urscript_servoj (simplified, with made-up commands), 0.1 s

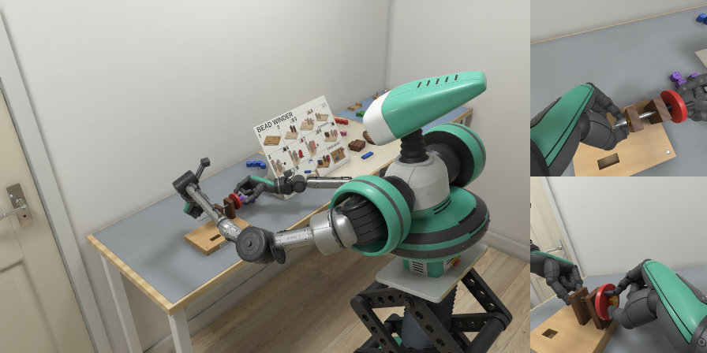R joints 55 13 -55 73 53 -8 42, 655 128 880, 19 89 -42, 91 0 42, 10, tips 15 29 124, 16 64 125, 6 44 72, -10 40 64, -22 39 57. L joints 69 32 -30 59 66 -84 21, 657 248 878, -30 -50 -81, -94 0 34, 3, tips 15 -34 124, 16 -58 126, 7 -45 63, -10 -43 55, -22 -42 51. Torso joints 194. Base. Camera -470 1009 1773, 65 -58 -50, -69 -72 -6
right: servoj([0.9588, 0.2308, -0.9544, 1.2707, 0.9280, -0.1331, 0.7391])
right: rq_move(228)
right: set_thumb([0.015, 0.029, 0.124])
right: set_index([0.016, 0.064, 0.125])
right: set_middle([0.006, 0.044, 0.072])
right: set_ring([-0.010, 0.040, 0.064])
right: set_little([-0.022, 0.039, 0.057])
left: servoj([1.1976, 0.5657, -0.5157, 1.0302, 1.1486, -1.4624, 0.3738])
left: rq_move(248)
left: set_thumb([0.015, -0.034, 0.124])
left: set_index([0.016, -0.058, 0.126])
left: set_middle([0.007, -0.045, 0.063])
left: set_ring([-0.010, -0.043, 0.055])
left: set_little([-0.022, -0.042, 0.051])
set_torso([0.194])
set_base([0.000, 0.000, 0.0000])

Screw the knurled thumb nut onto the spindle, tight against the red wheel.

right: servoj([0.9834, 0.2528, -1.0319, 1.2494, 0.9543, 0.0044, 0.6974])
right: rq_move(255)
right: set_thumb([0.016, 0.039, 0.122])
right: set_index([0.016, 0.057, 0.123])
right: set_middle([0.006, 0.044, 0.071])
right: set_ring([-0.010, 0.041, 0.064])
right: set_little([-0.021, 0.039, 0.057])
left: servoj([1.1967, 0.5662, -0.5153, 1.0313, 1.1494, -1.4623, 0.3737])
left: rq_move(255)
left: set_thumb([0.017, -0.054, 0.116])
left: set_index([0.020, -0.036, 0.117])
left: set_little([-0.021, -0.042, 0.051])
set_base([0.000, 0.000, -0.0002])
